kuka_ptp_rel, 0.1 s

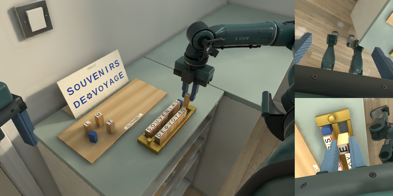R joints 104 97 -105 128 -91 91 -44, 299 -401 95, -1 0 -100, -97 25 1, 19. L joints 118 25 -97 85 115 -97 60, 471 94 283, 0 0 -100, 0 -100 0, 110. Torso joints 356. Base. Camera 226 162 558, 27 -70 -66, -92 -39 3

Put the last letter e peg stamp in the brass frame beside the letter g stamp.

R: PTP_REL {A1 -1.11, A2 -0.02, A3 -0.86, A4 -0.09, A5 -1.09, A6 -1.64, A7 -0.03}
R: GRIP(15.1)
